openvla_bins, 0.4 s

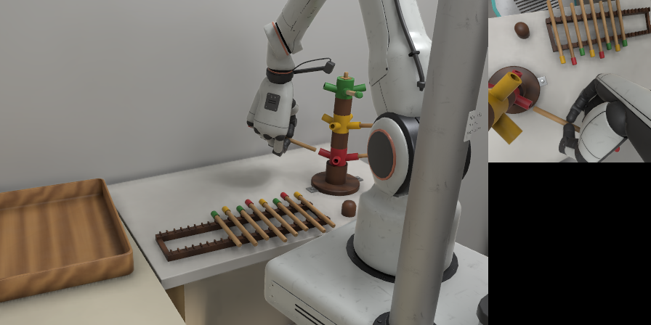R 113 -58 1406, 22 41 88, -39 87 -31, 0, tips 24 53 155, 26 77 157, 9 64 89, -14 61 80, -31 59 72. Base. Camera 617, 2 -92 -40

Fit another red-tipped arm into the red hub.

133 130 126 130 130 127 0 128 128 128 128 128 128 128 128 128 128 128 128 128 128 128 128 128 128
